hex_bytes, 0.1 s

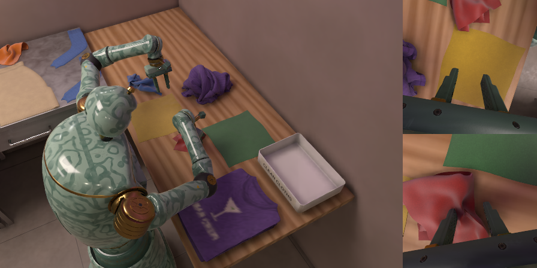R -65 1160 937, 18 95 25, 82 -1 -57, 45. L -211 1003 1130, 12 96 -23, -88 0 -47, 40. Base. Camera 1984, -3 77 64, 100 3 0

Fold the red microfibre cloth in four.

80E7F57E98007F880175A800800800800800800A31800800800
